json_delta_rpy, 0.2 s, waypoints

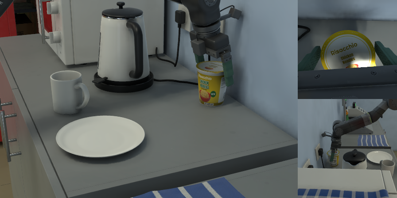R 803 79 932, 26 3 -97, 11 -99 0, 110. Camera 189 -898 1345, 36 84 -39, 92 -40 0

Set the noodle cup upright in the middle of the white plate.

{"arm": {"position": {"x": -0.5, "y": -0.7, "z": -0.4}, "grip": 0.79}}
